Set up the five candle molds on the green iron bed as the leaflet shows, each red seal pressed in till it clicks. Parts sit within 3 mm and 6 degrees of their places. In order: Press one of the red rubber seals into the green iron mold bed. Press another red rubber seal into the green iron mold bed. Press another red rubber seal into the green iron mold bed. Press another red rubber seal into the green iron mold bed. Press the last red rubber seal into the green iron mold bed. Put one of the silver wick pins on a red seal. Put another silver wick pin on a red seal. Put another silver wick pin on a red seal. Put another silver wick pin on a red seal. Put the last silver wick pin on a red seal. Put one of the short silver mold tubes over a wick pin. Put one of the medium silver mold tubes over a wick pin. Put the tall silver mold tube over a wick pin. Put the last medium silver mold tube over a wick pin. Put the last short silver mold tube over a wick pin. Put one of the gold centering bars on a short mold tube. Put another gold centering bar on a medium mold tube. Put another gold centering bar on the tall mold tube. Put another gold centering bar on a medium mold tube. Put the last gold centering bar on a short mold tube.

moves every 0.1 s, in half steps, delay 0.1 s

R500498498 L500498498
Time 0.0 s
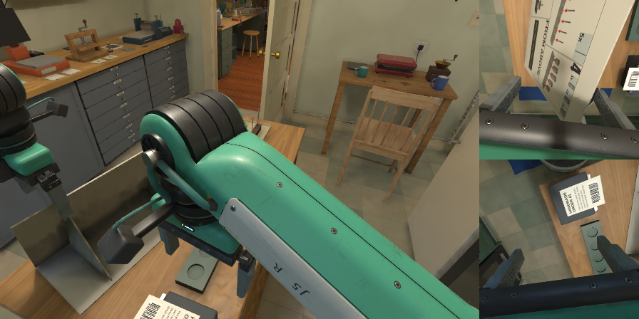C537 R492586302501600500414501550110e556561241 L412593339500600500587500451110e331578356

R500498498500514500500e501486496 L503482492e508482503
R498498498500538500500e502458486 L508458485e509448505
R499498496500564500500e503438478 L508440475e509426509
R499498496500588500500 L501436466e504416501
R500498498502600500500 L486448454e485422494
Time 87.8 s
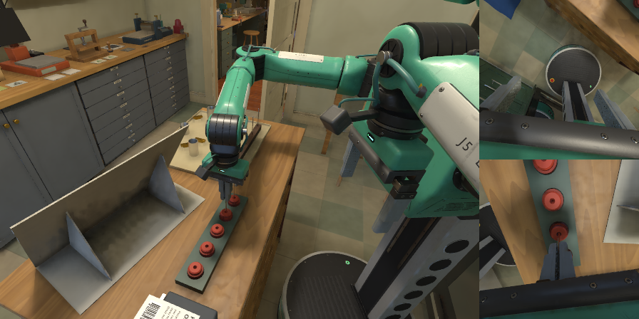C537 R496632380500600500407500536003e514566471 L552574324500600500493500600110e566543237

hold
hold
hold
R502502502500500500529
hold
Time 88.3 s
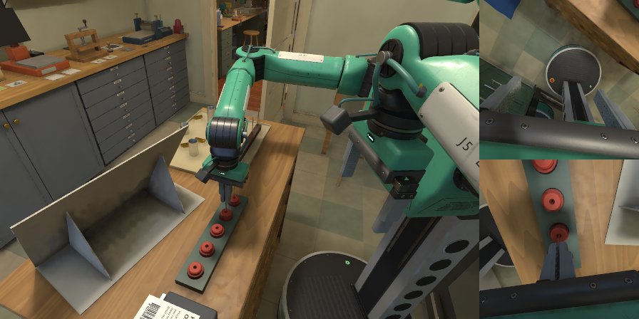C537 R496633380500600500407500536009e513565470 L552574324500600500493500600110e566543237

hold
hold
R502480500
R502448502
R503420505
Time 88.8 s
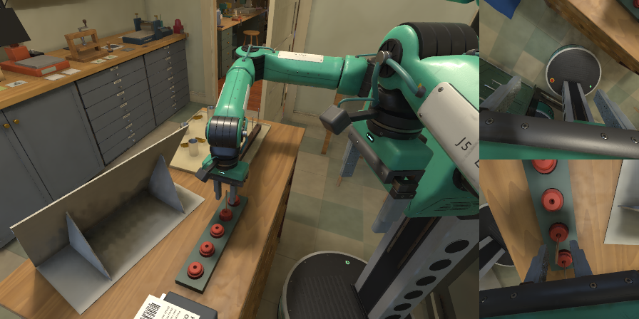C537 R495631380500600500407500536032e513565470 L552574324500600500493500600110e566543237

R505404505
R517412523500504500500
R537446554500510500500
R549476580500514500500
R551496594500516500500
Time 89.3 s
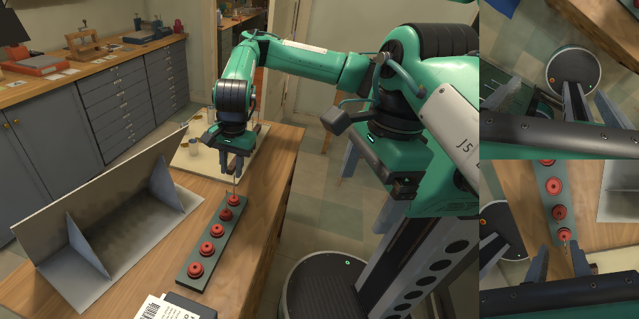C537 R502611390499600500409500542032e518555482 L552574324500600500493500600110e566543237

R545506599500516498500e545502593
R536510600500516498500e552504592
R530510601500516500500e558510591
R526508605502516500500e564510590
R519508606502516498500e569512584
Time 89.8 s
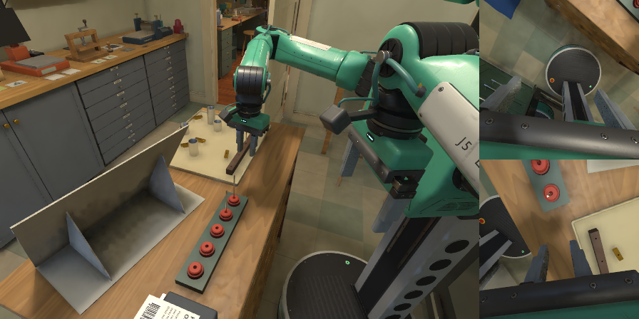C537 R510613413499600499416500554032e529556502 L552574324500600500493500600110e566544237

R515508605500516498500e577514584
R511510605500516500500e582512578
R510510604502516500500
R506508604502516500500
R503508605500516500500
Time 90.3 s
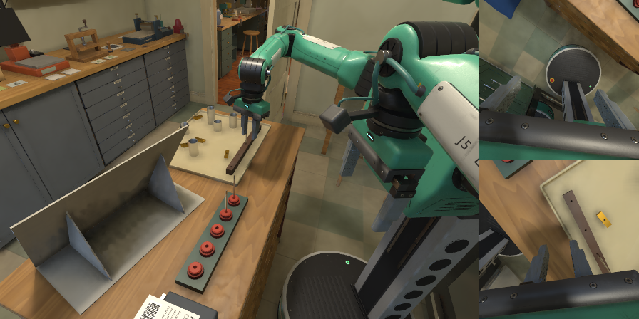C537 R514616442500600500425500566032e551559524 L552574325500600500493500600110e566544237

R501508605500516500500
R499508605502518500500
R496510596502516500500
R497516578500512500500
R499516552500508500500
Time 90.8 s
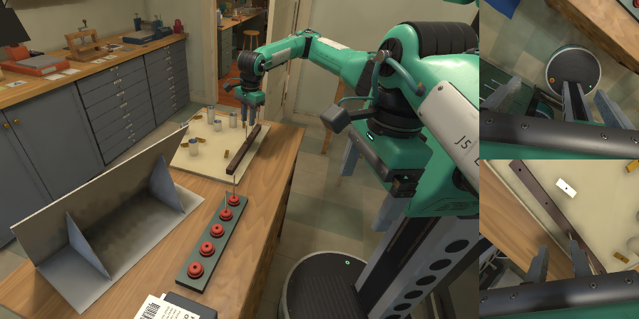C537 R513620470500600499436500577032e577564538 L552574325500600500493500600110e566544237

R501508524
hold
R501498496502500500500
hold
R502498498
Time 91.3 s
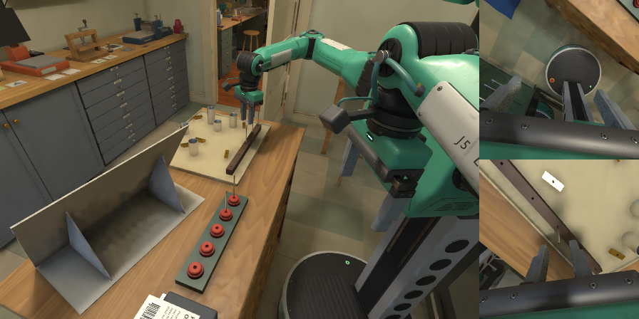C537 R513621473500600500437500578032e579565539 L552574325500600500493500600110e566544237

hold
hold
R503498496
hold
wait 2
R505518497
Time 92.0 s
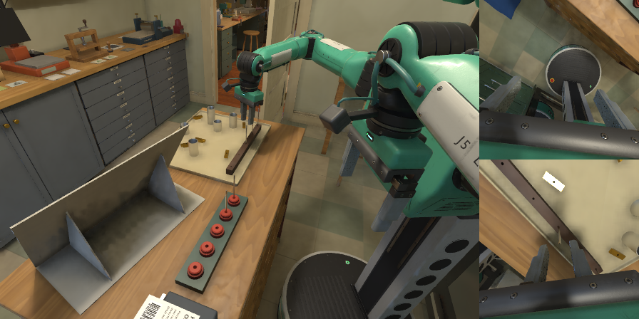C537 R513621473500600500437500578032e579565539 L552574325500600500493500600110e566544237

R505538495
R503552496e493502495
R500552498
R502542500
R504530501
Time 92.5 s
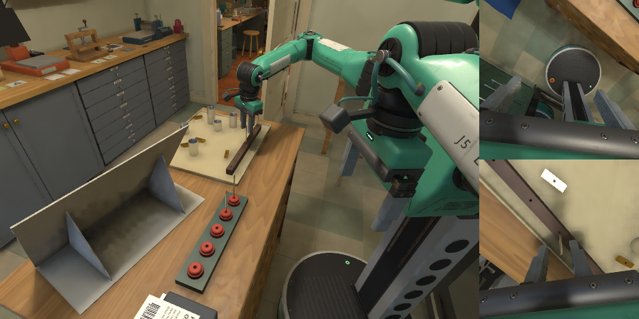C537 R513632473500600500437500578032e578566539 L552574325500600500493500600110e566544237

R502514498
R502502498
hold
hold
R502498498500500500468
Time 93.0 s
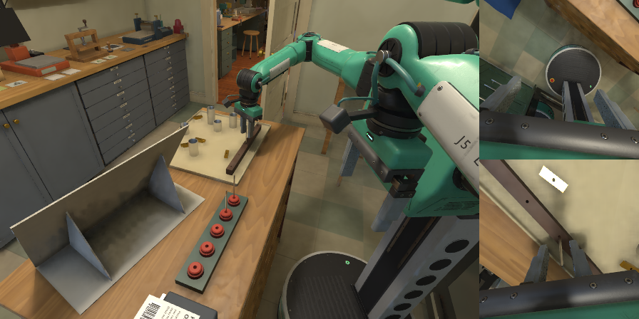C537 R513635473500600500437500578032e578567539 L552574325500600500493500600110e566544237

hold
hold
hold
R502492500
R502466498
